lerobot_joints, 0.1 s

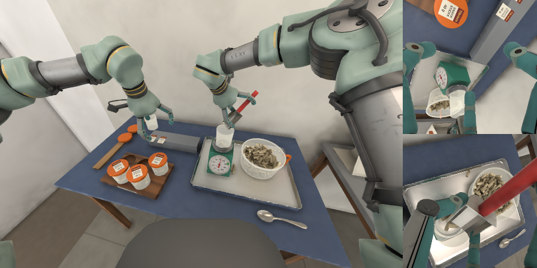R joints 126 4 -130 81 -112 101 1, 610 -140 1075, 35 -52 -78, -85 -53 -3, 89, tips 0 -11 147, 68 41 144, -54 42 145. L joints 112 40 -92 107 -117 106 79, 516 172 1069, 26 -6 -96, 69 71 14, 97, tips 0 56 147, 49 -28 147, -49 -28 147. Torso joints 324. Base. Head 0 40. Camera 112 1 1368, 76 0 -65, 0 -100 0
{"right_j1.pos": 126.4, "right_j2.pos": 4.0, "right_j3.pos": -130.1, "right_j4.pos": 80.7, "right_j5.pos": -111.8, "right_j6.pos": 100.5, "right_j7.pos": 0.6, "right_grip.pos": 63, "right_thumb_x.pos": 0.0, "right_thumb_y.pos": -10.7, "right_thumb_z.pos": 147.2, "right_index_x.pos": 67.9, "right_index_y.pos": 40.7, "right_index_z.pos": 144.2, "right_middle_x.pos": -53.7, "right_middle_y.pos": 41.5, "right_middle_z.pos": 145.2, "left_j1.pos": 111.7, "left_j2.pos": 40.0, "left_j3.pos": -92.1, "left_j4.pos": 107.0, "left_j5.pos": -116.9, "left_j6.pos": 105.9, "left_j7.pos": 78.9, "left_grip.pos": 68, "left_thumb_x.pos": 0.0, "left_thumb_y.pos": 56.4, "left_thumb_z.pos": 146.8, "left_index_x.pos": 48.9, "left_index_y.pos": -28.0, "left_index_z.pos": 146.8, "left_middle_x.pos": -48.6, "left_middle_y.pos": -28.0, "left_middle_z.pos": 147.0, "t1.pos": 323.8, "forward.pos": 0.0, "left.pos": 0.0, "turn_left.pos": 0.0, "pan.pos": 0.0, "tilt.pos": 40.1}

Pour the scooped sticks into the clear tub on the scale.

{"right_j1.pos": 126.4, "right_j2.pos": 4.0, "right_j3.pos": -130.1, "right_j4.pos": 80.7, "right_j5.pos": -111.8, "right_j6.pos": 100.5, "right_j7.pos": 0.6, "right_grip.pos": 52, "right_thumb_x.pos": 0.0, "right_thumb_y.pos": 11.7, "right_thumb_z.pos": 133.4, "right_index_x.pos": 65.9, "right_index_y.pos": 30.9, "right_index_z.pos": 146.2, "right_middle_x.pos": -48.4, "right_middle_y.pos": 20.5, "right_middle_z.pos": 146.8, "left_j1.pos": 111.7, "left_j2.pos": 40.0, "left_j3.pos": -92.1, "left_j4.pos": 107.0, "left_j5.pos": -116.9, "left_j6.pos": 105.9, "left_j7.pos": 78.9, "left_grip.pos": 69, "left_thumb_x.pos": 0.0, "left_thumb_y.pos": 57.1, "left_thumb_z.pos": 146.7, "left_index_x.pos": 49.5, "left_index_y.pos": -27.6, "left_index_z.pos": 146.6, "left_middle_x.pos": -49.0, "left_middle_y.pos": -28.1, "left_middle_z.pos": 147.0, "t1.pos": 323.9, "forward.pos": 0.0, "left.pos": 0.1, "turn_left.pos": 0.0, "pan.pos": 0.1, "tilt.pos": 40.1}
